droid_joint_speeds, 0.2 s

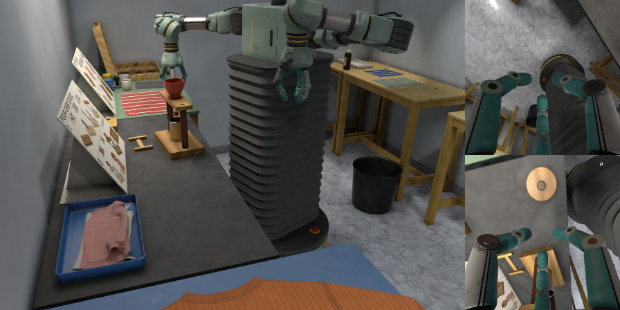R joints 85 57 -85 129 -128 112 96, 381 -253 167, 0 0 -100, -49 87 0, 37, tips 0 -27 146, 23 13 146, -23 13 146. L joints 118 82 -100 123 -123 127 -38, 337 414 270, 0 0 -100, 81 -58 0, 36, tips 0 26 147, 23 -14 147, -22 -13 147. Torso joints 367. Base. Camera 1172 1219 607, -54 -73 -42, -80 60 -1

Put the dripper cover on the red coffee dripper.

[-0.50, 0.50, -0.14, 0.08, -0.26, -0.53, -0.15, 0.73, 0.000, 0.000, 0.000, 0.000, 0.000, 0.000, 0.000, 0.000, 0.000, 0.00, 0.00, 0.00, 0.00, 0.00, 0.00, 0.00, 0.75, 0.000, 0.000, 0.000, 0.000, 0.000, 0.000, 0.000, 0.000, 0.000, 0.000, 0.000, 0.000, 0.00]
